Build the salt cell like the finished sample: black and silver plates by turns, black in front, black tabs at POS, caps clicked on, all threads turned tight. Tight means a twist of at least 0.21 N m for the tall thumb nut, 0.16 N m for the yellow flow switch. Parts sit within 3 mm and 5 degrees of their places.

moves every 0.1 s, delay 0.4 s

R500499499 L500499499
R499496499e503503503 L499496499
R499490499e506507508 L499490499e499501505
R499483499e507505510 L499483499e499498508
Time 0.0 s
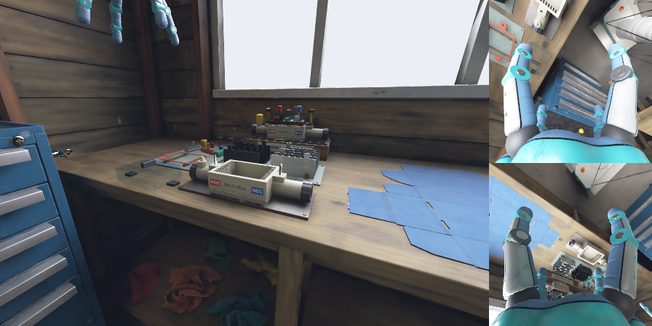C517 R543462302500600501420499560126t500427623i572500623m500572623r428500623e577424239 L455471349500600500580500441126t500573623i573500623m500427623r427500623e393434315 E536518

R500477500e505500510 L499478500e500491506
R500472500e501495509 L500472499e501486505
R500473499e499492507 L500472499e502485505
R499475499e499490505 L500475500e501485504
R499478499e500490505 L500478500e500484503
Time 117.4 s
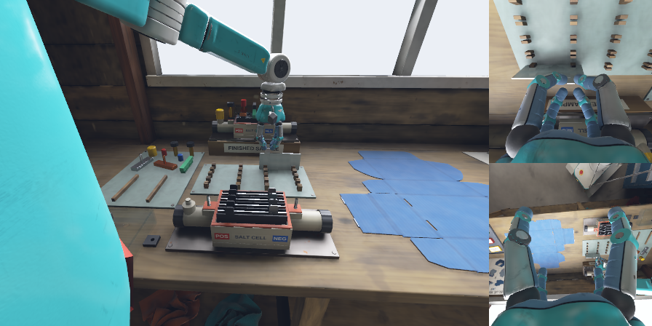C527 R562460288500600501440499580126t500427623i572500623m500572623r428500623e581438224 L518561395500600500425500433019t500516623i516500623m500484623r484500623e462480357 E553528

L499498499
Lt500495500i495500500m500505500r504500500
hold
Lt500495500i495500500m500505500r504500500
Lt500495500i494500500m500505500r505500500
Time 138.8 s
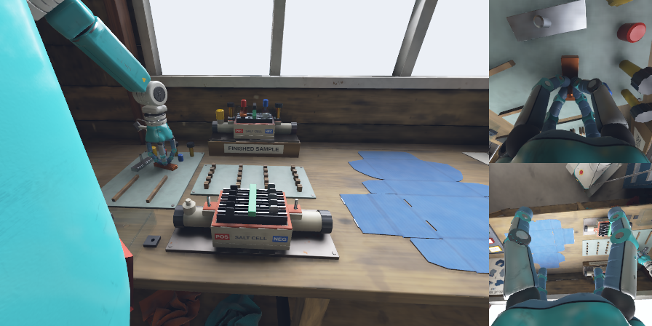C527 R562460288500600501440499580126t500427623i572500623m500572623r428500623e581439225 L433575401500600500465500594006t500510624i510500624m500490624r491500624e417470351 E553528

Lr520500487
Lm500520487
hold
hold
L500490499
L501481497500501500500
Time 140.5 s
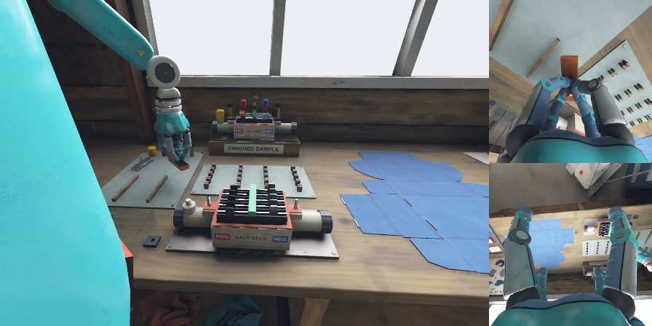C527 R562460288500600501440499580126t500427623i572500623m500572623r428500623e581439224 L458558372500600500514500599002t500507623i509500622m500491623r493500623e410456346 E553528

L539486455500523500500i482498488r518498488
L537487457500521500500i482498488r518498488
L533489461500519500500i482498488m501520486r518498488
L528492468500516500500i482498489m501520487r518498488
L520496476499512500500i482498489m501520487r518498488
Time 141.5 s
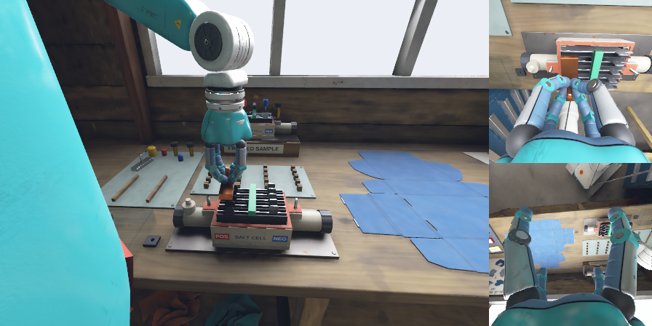C527 R562460288500600501440499580126t500427623i572500623m500572623r428500623e581438224 L493548332500600500574500567002t500507623i509500623m500491623r493500623e431462356 E553528

Li482497489m501520488r518497489
Li482497489m501520487r518497489
Li482497489m501521486r518497488
Li482497489m501521486r518497488
Li482497489m501521486r518497488
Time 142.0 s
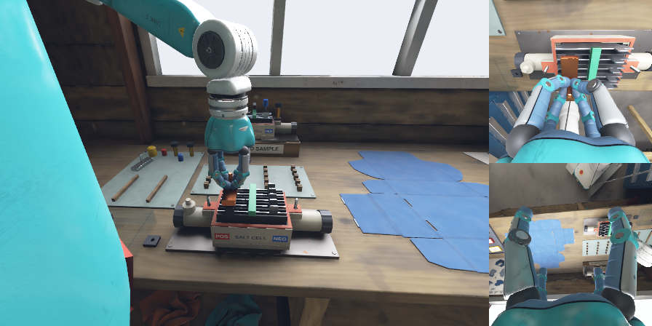C527 R562460288500600501440499580126t500427623i572500623m500572623r428500623e581438224 L494551331501600500575499566002t500507623i509500623m500491623r493500623e434464356 E553528

Li482497489m502521487r518497489
L500499499500500501500i482497489m502521487r518497489
L501501499i482497489m502521487r518497489
L501502499500501501500i482497489m502520486r518497488
L500503499i482497489m502520486r518497488
L500503499i482497489m502520486r518497488e504499501
L500503499i482497489m502520487r517497489
L500503500i482497489m502520487r517497489
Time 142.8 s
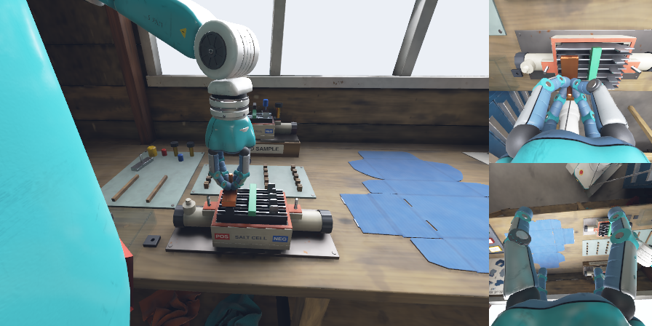C527 R562460288500600501440499580126t500427623i572500623m500572623r428500623e581438224 L494551331500600500575500566002t500507623i509500623m500491623r493500623e435465357 E553528

L499504500t500490494i486498492m501515491r513498492
L499502499t500497498i495499497m501506497r505499497
L500500499t500501500i501500500m500499500r499500500
Lt500502500i502500500m500498500r498500500
Lt500503500i503500500m500497500r497500500
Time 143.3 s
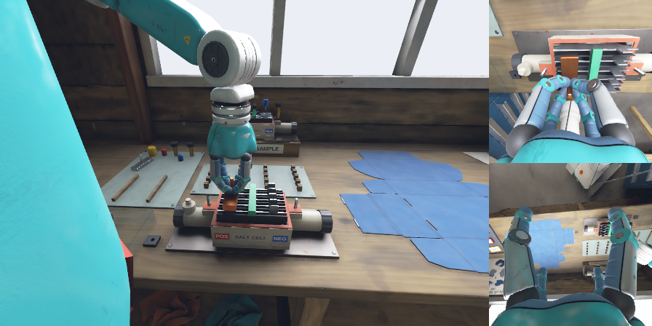C527 R562460288500600501440499580126t500427623i572500623m500572623r428500623e581438224 L494554331499600500575501566002t500507623i509500623m500492623r493500623e436465357 E553528

Lt500504500i504500500m500496500r496500500
Lt500505500i506500500m500494500r492500500
Lt500505500i504500500m500494500r492500500
Lt500505500m500497500r495500500
Lr498500500
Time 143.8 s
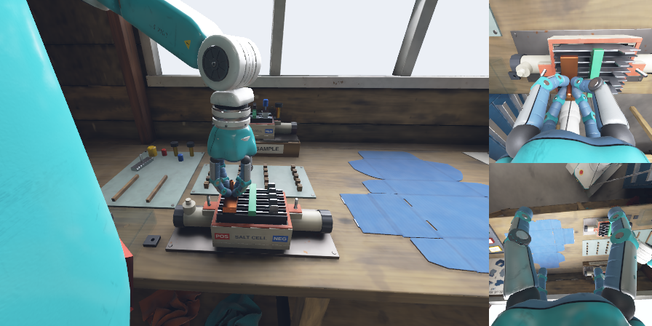C527 R562460288500600501440499580126t500427623i572500623m500572623r428500623e581438224 L494554331499600500575501566009t500511623i513500623m500488623r490500623e436466357 E553528

hold
hold
L499490500t500497499i495500498m500505498r505500498
L498480501t500494498i492500497m500508497r507500497
L492472505t500496499i495500498m500505498r505500498
L484470511500501500500t500501501i502500501m500498501r498500501
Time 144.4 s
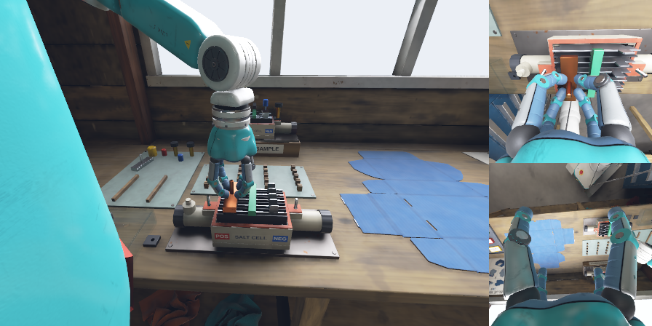C527 R562460288500600501440499580126t500427623i572500623m500572623r428500623e581438224 L494554331499600500575501566020t500517623i516500623m500484623r484500623e436466357 E553528

L472481523500502500500t500505501i507500502m500493502r493500502
L461497533499502500500t500505501r493500502
L454507539499503500500
L453511540500503500500t500501501r498500501
L453512540500503499500
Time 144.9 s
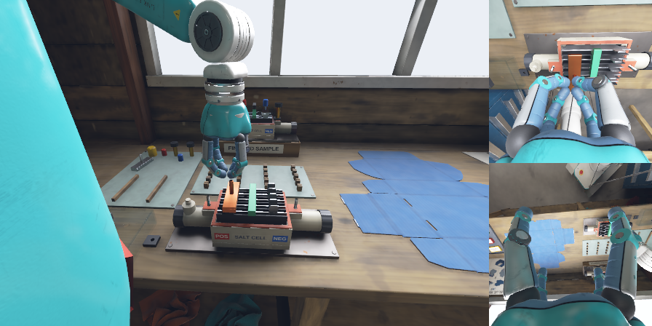C527 R562460288500600501440499580126t500427623i572500623m500572623r428500623e581438224 L491544334499600501576500565011t500513622i511500621m500489621r489500621e429459355 E553528

L453512540500503499500
L452511541501503500500
L452511541501503500500
L453511541500504500500
L453512540500504500500
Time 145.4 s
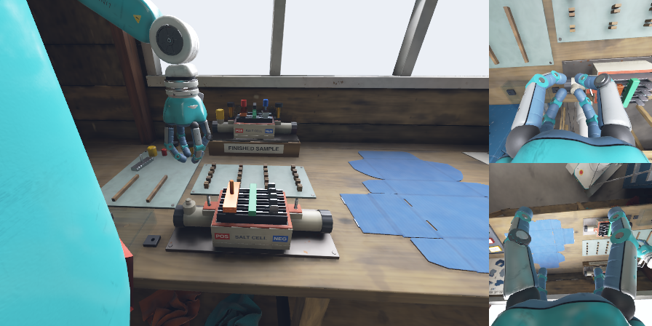C527 R562460288500600501440499580126t500427623i572500623m500572623r428500623e581438225 L465548357500600500579500561022t500518623i517500623m500483623r482500623e407451342 E553528

L454512540500503500500
L454512540501503500500
L455511539501504500500
L457510538501504500500
L463508532501503500500
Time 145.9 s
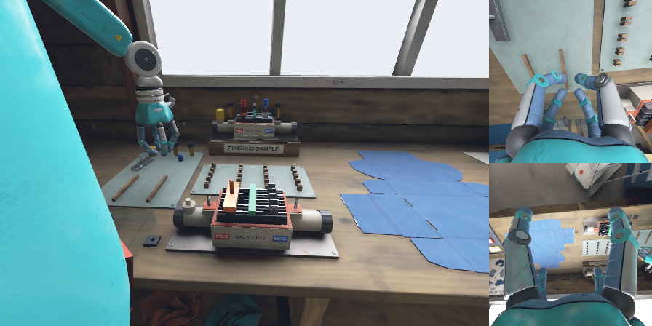C527 R562460288500600501440499580126t500427623i572500623m500572623r428500623e581438224 L439555379500600500583500556022t500518623i518500623m500483623r482500623e405451341 E553528

L471506525501502500500e511514510
L480504517
L489501511500501500500
L494500504500501500500
L498499501
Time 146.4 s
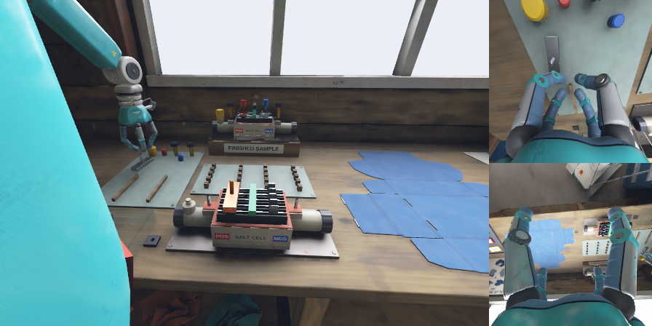C527 R562460288500600501440499580126t500427623i572500623m500572623r428500623e581438224 L417561399500600500585500552022t500518623i518500623m500483623r482500623e409459346 E553528

L499499499
hold
hold
hold
L500507500
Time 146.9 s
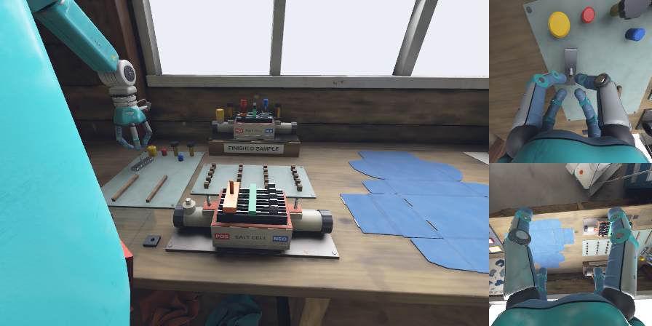C527 R562460288500600501440499580126t500427623i572500623m500572623r428500623e581438224 L412562403500600501586500551022t500518623i518500623m500483623r482500623e411462347 E553528

L500516500500501500500
L500522500
L499522500
L499517500
L500511500
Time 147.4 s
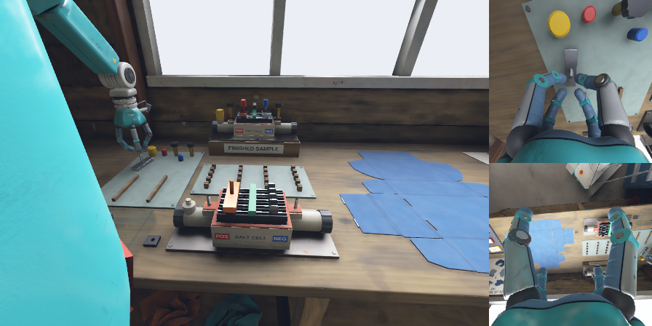C527 R562460288500600501440499580126t500427623i572500623m500572623r428500623e581438225 L412565403500600501586500551022t500518623i518500623m500483623r482500623e411463348 E553528

L500505500
hold
hold
Lt500495500i497500500m500503500r504500500
Li496500500m500504500r505500500
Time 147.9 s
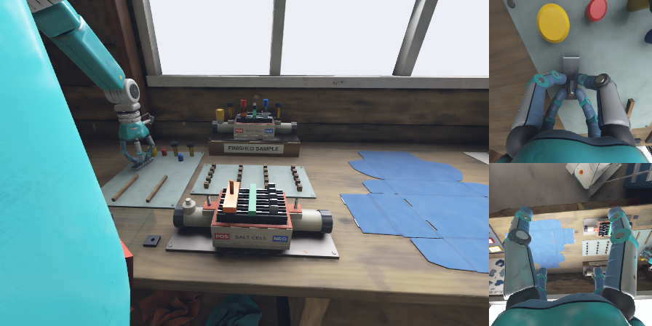C527 R562460288500600501440499580126t500427623i572500623m500572623r428500623e581438224 L412574403500600500587500550022t500518623i518500623m500483623r482500623e414470350 E553528

Lt500494500i496500500m500504500r505500500
Lt500494500i495500500m500505500r505500500
Lt500494500i495500500m500505500r505500500
Lt500494500i495500500m500505500r506500500
Lt500500499i495500500m500505500r506500499
Lt500501499i495500500m500501500r501500499
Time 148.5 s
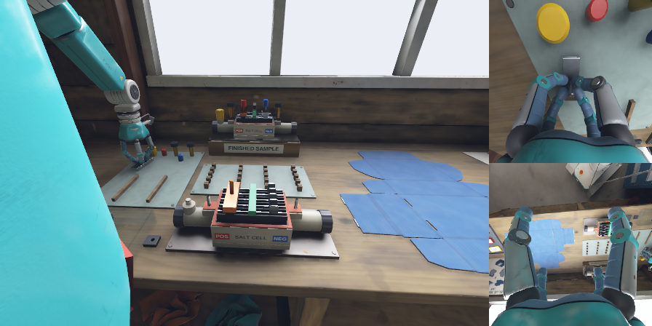C527 R562460288500600501440499580126t500427623i572500623m500572623r428500623e581438224 L412574403500600501587500550011t500511624i513500623m500487623r487500623e414471350 E553528

Li494500500m500500499
Lt500495498i495500497m500506497r507500497
Lt500490496i489500493m500513493r514500493
Lt500489494i486500490m500516491r517500491
hold
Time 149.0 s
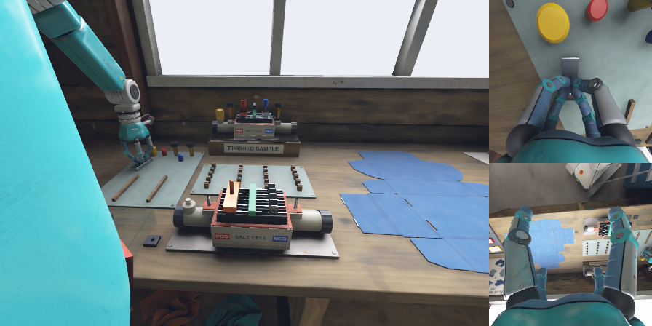C527 R562460288500600501440499580126t500427623i572500623m500572623r428500623e581438224 L412574403500600501587500550007t500509623i508500624m500489624r489500624e414471350 E553528

Lt500491495i487500492r516500491
hold
Li488500492m500516491
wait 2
L500491499
L502483498
L511475495
L523472491500499500500t500490494r518500490
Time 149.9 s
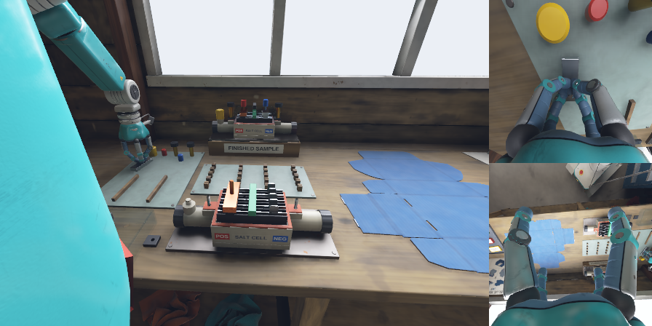C527 R562460288500600501440499580126t500427623i572500623m500572623r428500623e581438224 L412575403500600501587500550003t500507623i507500623m500491623r491500624e414471350 E553528

L539477486500498500500t500489493i486499491m500518489r519499488
L550484481500497500500t500488492i484499490m500520487r521499486
L554487480499497500500t500487492m500521487r522499486
L555486479499497500500i484499490r522499486
L555486477500496500500i484499490r522499486
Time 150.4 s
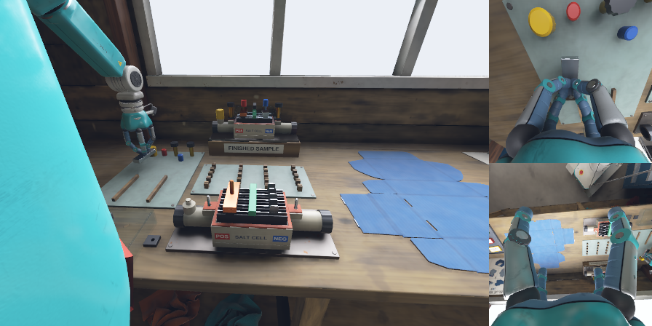C527 R562460288500600501440499580126t500427623i572500623m500572623r428500623e581438224 L420564401500600501586500551002t500507623i507500622m500491623r491500624e412462348 E553528

L553487475500496500500
L552488473500497500500
L550488470500497500500e515498507
L548487467500497500500
L547487464499497500500
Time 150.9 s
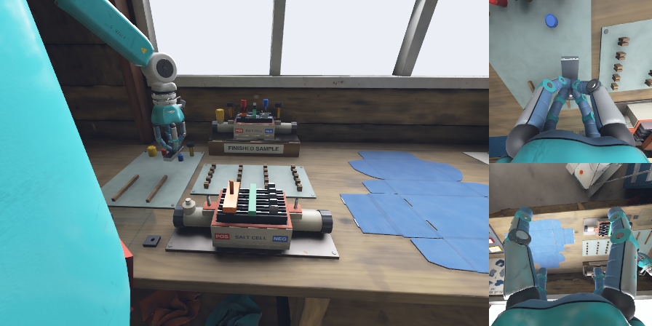C527 R562460288500600501440499580126t500427623i572500623m500572623r428500623e581438224 L449558389500600501583500556002t500506622i507500622m500491623r491500623e412457347 E553528

L544489461499497500500i485499490m501521486r522499485
L542489460500497500500i485499490m501521486r522499485
L541489458500497500500i485499491m501521486r522499485
L541489457i485499491m501521486r522499485
L540489456500498500500i485499491m501521486r522499485e536500509
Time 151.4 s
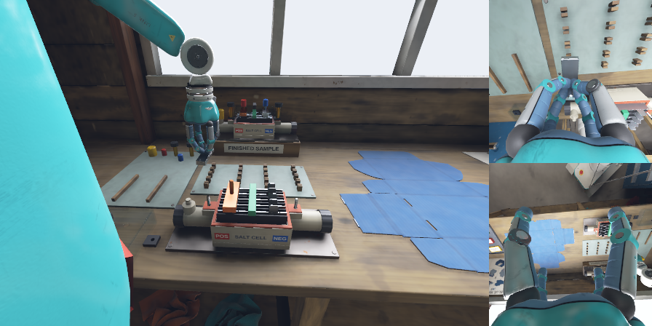C527 R562460288500600501440499580126t500427623i572500623m500572623r428500623e581438225 L476552371500600500580500560002t500506622i507500622m500491623r491500623e420456351 E553528

L539489457500497500500i485498491m501521486r522499485
L537490460500497499500i485498491m501521486r522499485
L533493464i485498491m501521486r522498485
L525501472500498500500i485498491m501521486r522498485
L517510481i485498491m501521486r522498485
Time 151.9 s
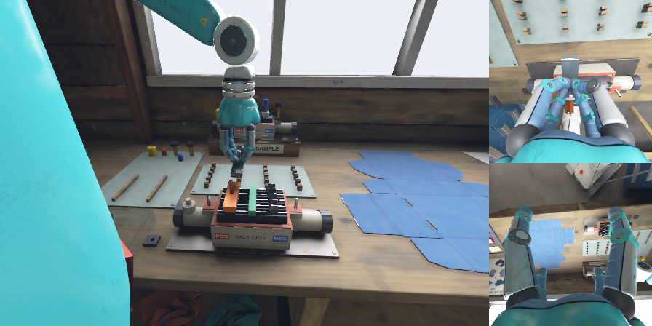C527 R562460288500600501440499580126t500427623i572500623m500572623r428500623e581438224 L501546346500600500577500564002t500506622i507500623m500491623r491500623e439457356 E553528

L508512490i485498491m501521486r522498485
L502510496i486498492m501521486r522498485
L500505499i486498492m501522486r522498485
Li486498492m501522486r523498485
Li486498492m502522486r523498485
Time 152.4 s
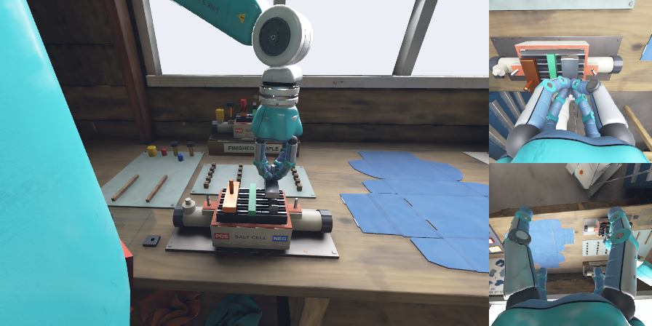C527 R562460288500600501440499580126t500427623i572500623m500572623r428500623e581438224 L513548333500600500575500566002t500506622i507500623m500491623r491500623e453460358 E553528

Li486498492m502522486r523498485
Li486498492m502522486r523498485
Li486498492m502522486r523498485
Lt501487492i486498491m502522485r523498484
Lt501487492i486498491m502522485r523498484
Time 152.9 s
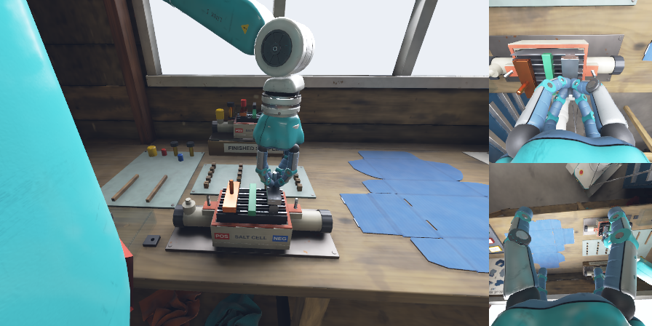C527 R562460288500600501440499580126t500427623i572500623m500572623r428500623e581438224 L514550332500600500575500566002t500506622i507500623m500491623r491500623e455462358 E553528

Lt501487492i486497491m502522485r523498484
L499499500499500499500t501487492i486497492m502522485r523498484
L499500500498501499500t501487492i486497492m502522485r523498484
L499500500497501498500t501487492i487497492m502522485r523498484
L500499500497501498500t501487492i486497492m502522485r523498484
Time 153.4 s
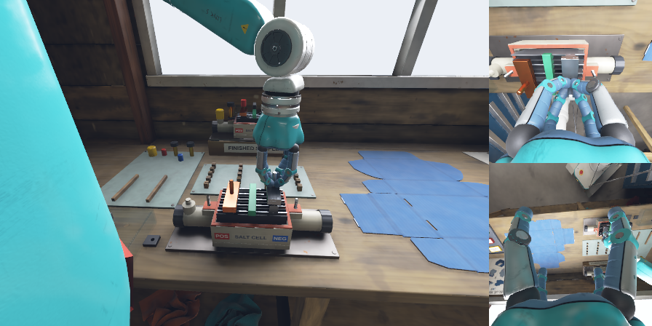C527 R562460288500600501440499580126t500427623i572500623m500572623r428500623e581438224 L514550332500600500575500566002t500506622i507500623m500491623r491500623e455462358 E553528

L500500500498500499500t501487492i486497492m502522485r523498484
L500502499t501487492i486497492m502522485r523498484
L499504499t501487492i486497492m502522485r523498484
L499504499t501487492i486497492m502522485r523498484
L499504500t501487492i486497492m502522485r523497484
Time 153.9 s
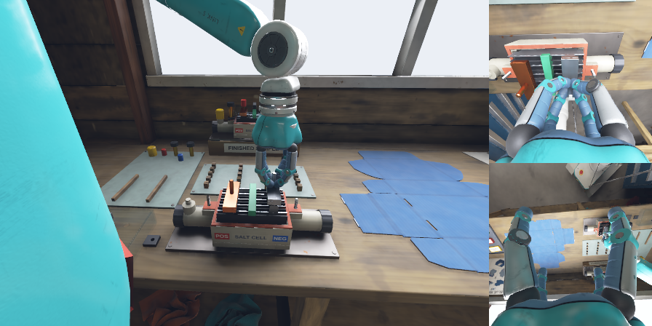C527 R562460288500600501440499580126t500427623i572500623m500572623r428500623e581438224 L514551333502600496576501565002t500506622i507500623m500491623r491500623e453462358 E553528

L500504500t501490494i489498494m502517489r518498489
Lt500497498i496499498m501506497r506499497
L499499499t500501500i501500500m500499500r499500500
Lt500502500i502500500m500498500r498500500
Lt500503500i503500500m500497500r497500500
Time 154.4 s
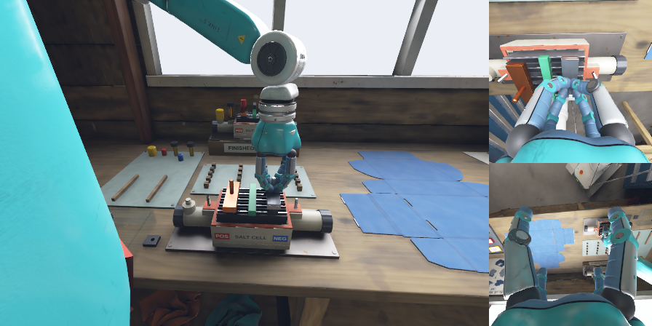C527 R562460288500600501440499580126t500427623i572500623m500572623r428500623e581438224 L514554333502600495575501566002t500506622i507500623m500491623r491500623e453464358 E553528

Lt500504500i504500500m500496500r496500500
Lt500506500i506500500m500495500r495500499
Lm500497500
Li504500500r498500500
Lr499500500
Lt500501500
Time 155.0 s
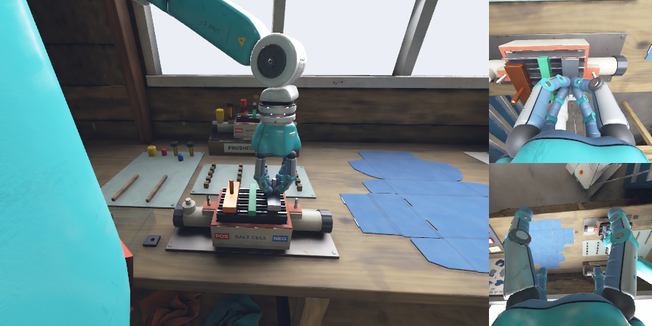C527 R562460288500600501440499580126t500427623i572500623m500572623r428500623e581438224 L514554332503600495575501566010t500510623i510500623m500487623r488500624e454465358 E553528

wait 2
R499497499 L500497500
R499491499e500495501 L500491499e496501501
R499483499e500487501 L499483499e491501501
R499476499e499480500 L499477499e490497501
R499473499e497477500 L499474500e491494500
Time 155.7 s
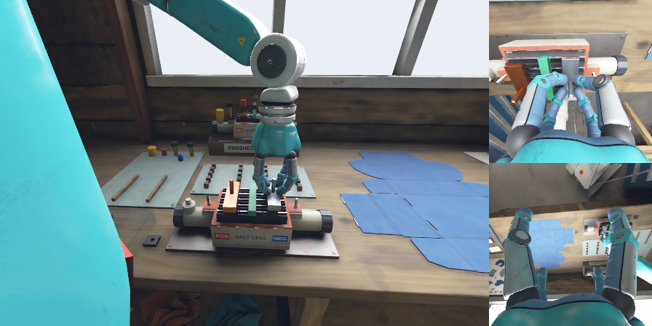C527 R562460288500600501440499580126t500427623i572500623m500572623r428500623e581438224 L514554332502600495575501566018t500516623i516500623m500484623r484500623e454464358 E553528

R499476499e498479500 L500476500500501500500e493492500
R499480500e500481500 L500479499e496491500
R499479500e500480500 L500479499e496490499
R499478499e500480500 L499479499e496490499
R499479499e500480500 L499479499e496491499
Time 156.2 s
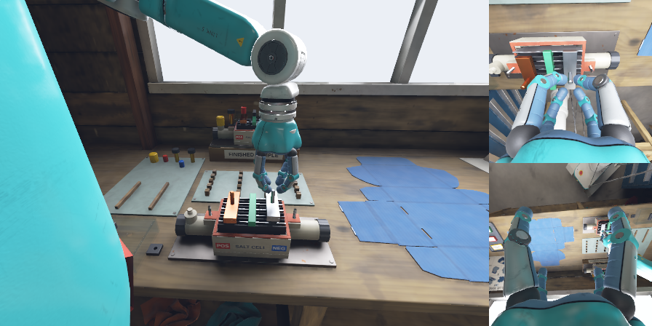C527 R562458288500600501440499580126t500427623i572500623m500572623r428500623e580438225 L514553333503600496575501566018t500516623i516500623m500484623r484500623e450471358 E553528

R499479499e500481500 L499479499e496492499
R500482499e502482500 L500482500e496495499
R499489500e503488499 L500489500e496500498
Le498506498
hold
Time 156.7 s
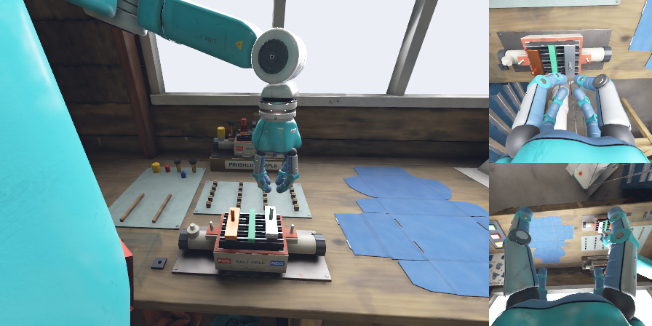C527 R562458288500600501440499580126t500427623i572500623m500572623r428500623e580438225 L514553332502600495576501565018t500516623i516500623m500484623r484500623e448477358 E553528

hold
hold
hold
L491501500t500507500i507500500m500493500r493500500
L482505502
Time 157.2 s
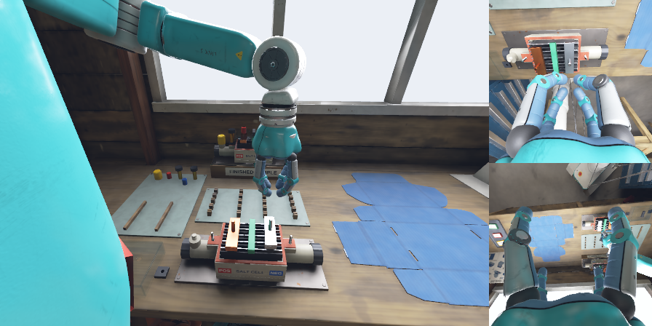C527 R562461288500600501440499580126t500427623i572500623m500572623r428500623e580439225 L514555332502600495576501565018t500516623i516500623m500484623r484500623e446484357 E553528

R499498499 L468512505
L456517506501499500500
L447520505
L444521504501499501500
L443521501
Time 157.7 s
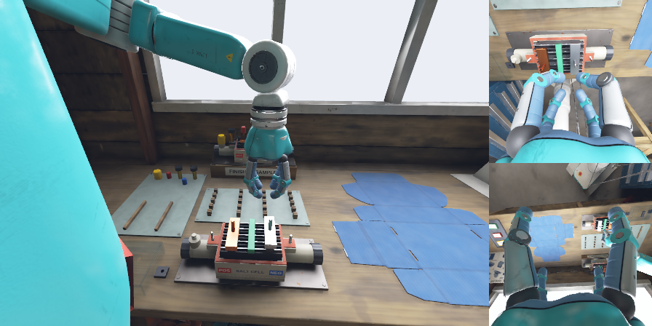C527 R562460288500600501440499580126t500427623i572500623m500572623r428500623e580439225 L506558334502600496576501565030t500522623i521500623m500479623r478500623e439482357 E553528

L443521498501500500500
L442521495501500500500
L443520493501499501500
L443520490501499501500
L444519488501499500500
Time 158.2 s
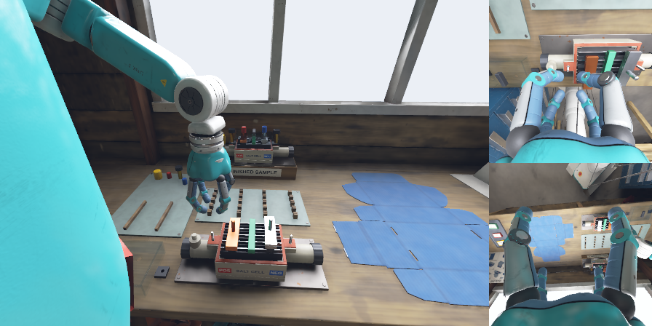C527 R562460288500600501440499580126t500427623i572500623m500572623r428500623e580439225 L476570336501600498575500566032t500522623i523500623m500478623r477500623e417476351 E553528

L446518485501499500500
L450516484
L458514485501500501500
L468510488
L479506491e497500498
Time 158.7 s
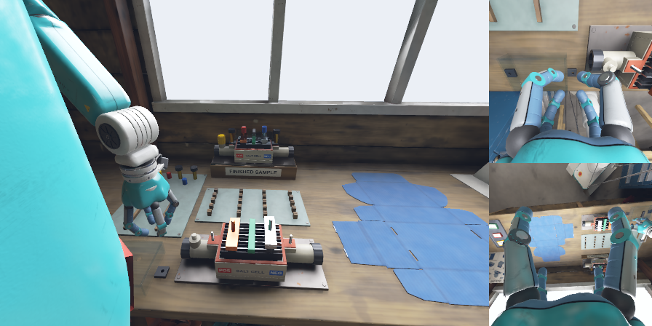C527 R562460288500600501440499580126t500427623i572500623m500572623r428500623e580439225 L449580331501600499574500567032t500522623i523500623m500478623r477500623e406470346 E553528

L487503495
L494501497
hold
hold
hold
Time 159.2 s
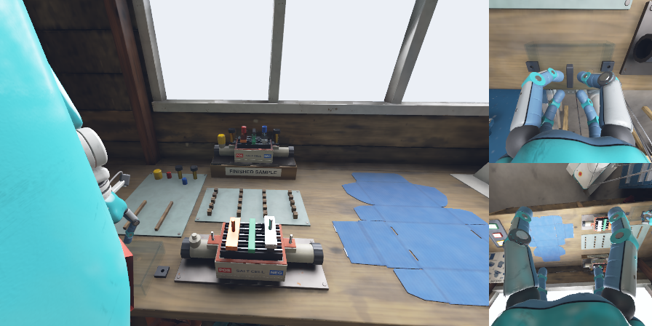C527 R562460288500600501440499580126t500427623i572500623m500572623r428500623e580439225 L431586325500600500574500567032t500522623i523500623m500478623r477500623e401468342 E553528

L500504500
L500509500
L500512500
L500512500
L500510499
L500507499
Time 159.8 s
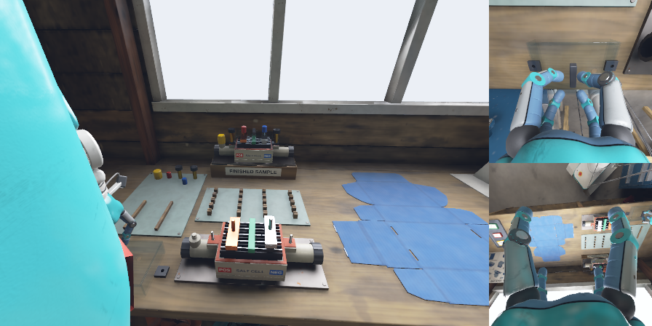C527 R562460288500600501440499580126t500427623i572500623m500572623r428500623e580439225 L430588324500600500574500567032t500522623i523500623m500478623r477500623e401471342 E553528

hold
L499500500
Lt500497500i496500500m500505500r504500500
Lt500496500i495500500r505500500
Lt500496500i495500500m500506500r505500500
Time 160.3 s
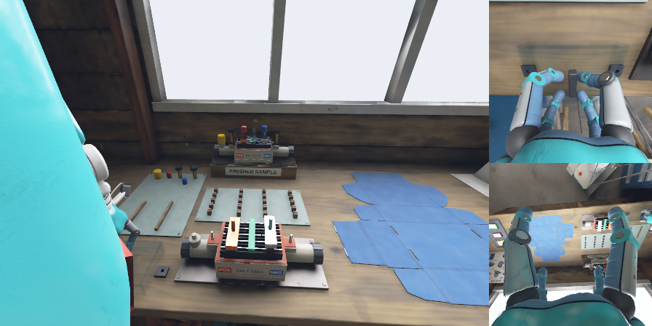C527 R562460288500600501440499580126t500427623i572500623m500572623r428500623e580439225 L430593324500600500574500567032t500523623i523500623m500478623r477500623e401476342 E553528

Lt500502500i495500500m500506500r499500500
Li495500500m500506500
Li495500500m500506500
Li494500500m500506500
Li494500500m500501499
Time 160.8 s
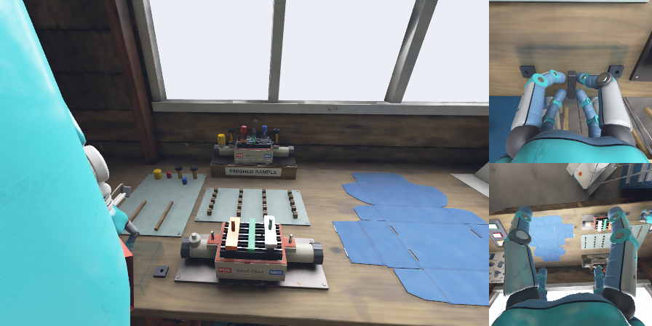C527 R562460288500600501440499580126t500427623i572500623m500572623r428500623e580439225 L430593324500600500574500567024t500520623i519500623m500482623r480500623e401476342 E553528

Li494500500
Lt500496498i493500496m500508496r507500497
Lt500489496i484500490m500518491r517500493
Lt500484493i477500484m500525485r525500487
Li480500486m500521487r523500488
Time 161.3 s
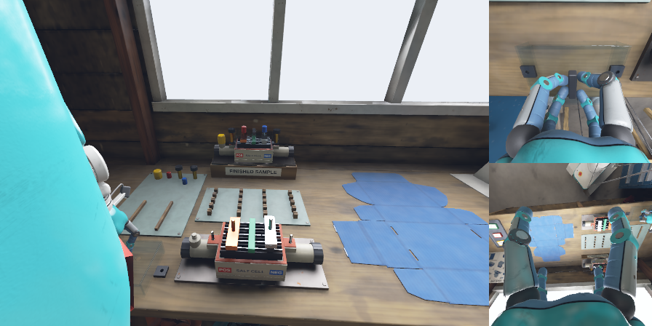C527 R562460288500600501440499580126t500427623i572500623m500572623r428500623e580439225 L430593324500600500574500567021t500523623i512500624m500488624r478500623e401476342 E553528

hold
Lm500521486
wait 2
L500491499
L500480499
L501467501
L504456503t500485492i480500486m500522485r523500487
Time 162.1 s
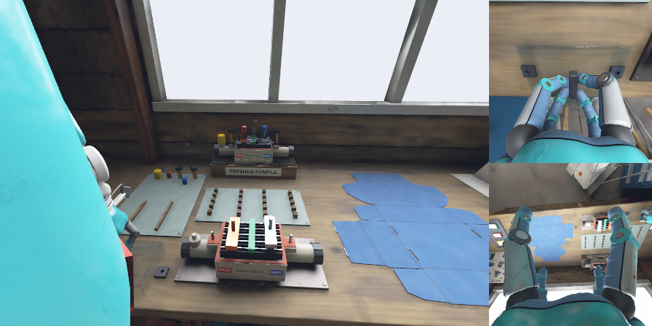C527 R562460288500600501440499580126t500427623i572500623m500572623r428500623e580439225 L430594324500600500574500567015t500520622i508500622m500492622r481500623e401476342 E553528

L511453508t500483491i477500484m500525482r526500485
L520457514t500481489i475500481m500527479r528500482
L531466523t500481489i474500480m500529478r530500481
L541474530
L549481529m500529477
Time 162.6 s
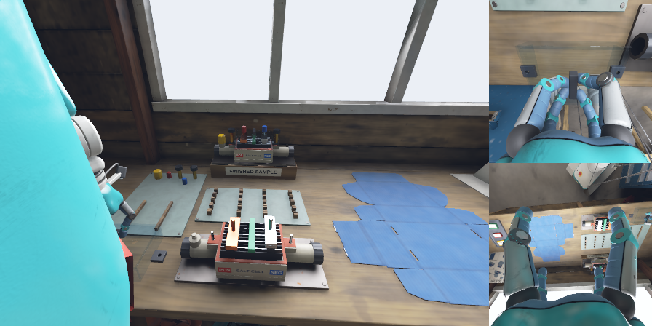C527 R562460288500600501440499580126t500427623i572500623m500572623r428500623e580439225 L433576326500600500574500567014t500519622i508500622m500492622r481500623e401458341 E553528

L554484524
L557484513
L559483502e523529520
L558482493500501500500
L558482487
